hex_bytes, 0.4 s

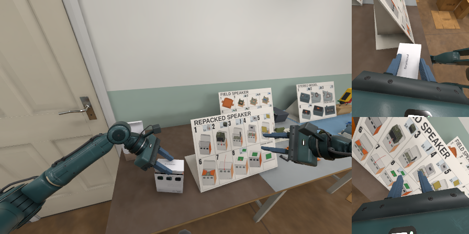R 342 307 331, -43 55 72, 32 -65 69, 40. L -25 374 283, 71 70 -3, -7 3 -100, 46. Base. Camera 514, 0 51 86, 100 0 0

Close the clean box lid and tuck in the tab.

800800800800800800A3580B8CC8058137F0811950800800800
